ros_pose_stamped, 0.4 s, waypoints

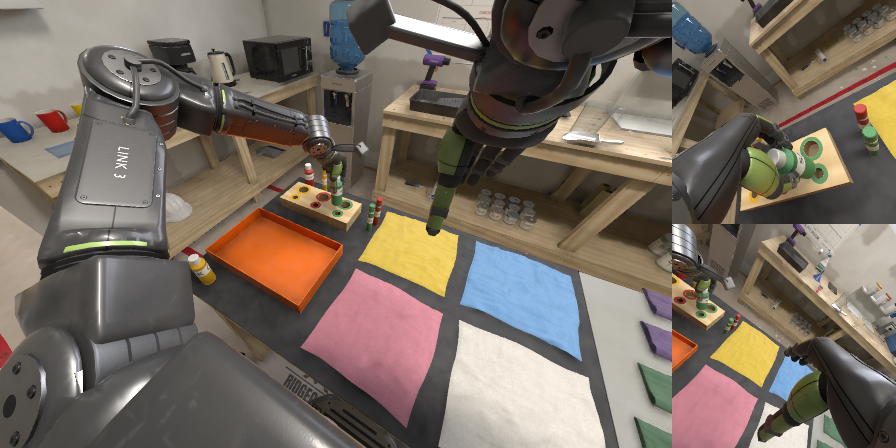R 360 33 381, 0 0 -100, 100 0 0, 96, tips 15 -12 123, 21 106 124, 4 106 125, -13 107 122, -28 104 102. L 597 322 155, 0 0 -100, -98 -17 0, 28, tips 16 -23 125, 24 -66 125, 6 -67 125, -10 -43 56, -22 -42 51. Base. Head 30 45. Camera 94 42 558, 62 35 -71, 49 -87 0
right_pose: {position: {x: 0.3603, y: 0.0328, z: 0.3808}, orientation: {x: 0.708, y: 0.707, z: -0.001, w: 0.000}}
right_gripper: {position: 0.0960}
right_thumb: {thumb_x: 0.0149, thumb_y: -0.0120, thumb_z: 0.1231}
right_index: {index_x: 0.0211, index_y: 0.1056, index_z: 0.1242}
right_middle: {middle_x: 0.0039, middle_y: 0.1063, middle_z: 0.1253}
right_ring: {ring_x: -0.0125, ring_y: 0.1067, ring_z: 0.1216}
right_little: {little_x: -0.0282, little_y: 0.1043, little_z: 0.1022}
left_pose: {position: {x: 0.5969, y: 0.3221, z: 0.1550}, orientation: {x: -0.766, y: 0.643, z: 0.001, w: 0.000}}
left_gripper: {position: 0.0282}
left_thumb: {thumb_x: 0.0155, thumb_y: -0.0232, thumb_z: 0.1246}
left_index: {index_x: 0.0236, index_y: -0.0656, index_z: 0.1251}
left_middle: {middle_x: 0.0062, middle_y: -0.0673, middle_z: 0.1254}
left_ring: {ring_x: -0.0100, ring_y: -0.0433, ring_z: 0.0557}
left_little: {little_x: -0.0218, little_y: -0.0420, little_z: 0.0506}
base: {forward: 0.0000, left: 0.0000, turn_left: 0.000}
head: {pan: 0.515, tilt: 0.783}

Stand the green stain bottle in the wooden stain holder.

right_pose: {position: {x: 0.3604, y: 0.0333, z: 0.3807}, orientation: {x: 0.708, y: 0.707, z: -0.001, w: 0.000}}
left_pose: {position: {x: 0.6429, y: 0.3149, z: 0.1317}, orientation: {x: -0.791, y: 0.612, z: -0.001, w: 0.003}}
left_gripper: {position: 0.0133}
left_thumb: {thumb_x: 0.0155, thumb_y: -0.0392, thumb_z: 0.1206}
left_index: {index_x: 0.0226, index_y: -0.0590, index_z: 0.1232}
left_middle: {middle_x: 0.0061, middle_y: -0.0596, middle_z: 0.1226}
left_ring: {ring_x: -0.0101, ring_y: -0.0436, ring_z: 0.0555}
left_little: {little_x: -0.0211, little_y: -0.0412, little_z: 0.0513}
base: {forward: 0.0000, left: 0.0002, turn_left: 0.000}
